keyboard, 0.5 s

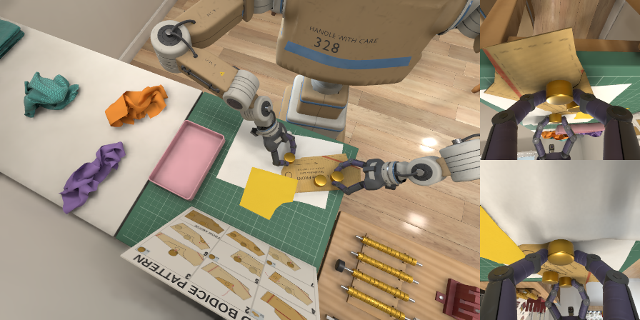R 113 719 267, 45 85 -28, 53 0 85, 28, tips 0 -21 145, 0 23 146. L 262 723 198, -59 79 17, -32 -4 -95, 28, tips 0 22 145, 0 -23 146. Base. Camera 1522, -7 94 34, 100 7 0

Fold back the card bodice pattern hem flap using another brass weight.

R> x15 L> x15
